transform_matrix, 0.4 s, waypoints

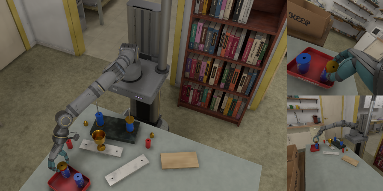R 725 -7 888, 11 32 -94, 95 -32 0, 37, tips 12 14 104, 18 64 105, 3 64 106. Base. Camera 1100 560 1954, -63 -28 -73, -41 91 0
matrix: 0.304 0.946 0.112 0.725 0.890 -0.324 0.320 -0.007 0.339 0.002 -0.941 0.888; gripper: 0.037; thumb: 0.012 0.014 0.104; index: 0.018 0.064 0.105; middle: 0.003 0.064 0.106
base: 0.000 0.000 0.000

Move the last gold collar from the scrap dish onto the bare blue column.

matrix: 0.252 0.963 0.094 0.694 0.907 -0.269 0.326 -0.019 0.339 0.003 -0.941 0.938; gripper: 0.023; thumb: 0.013 0.023 0.103; index: 0.018 0.059 0.105; middle: 0.003 0.061 0.105
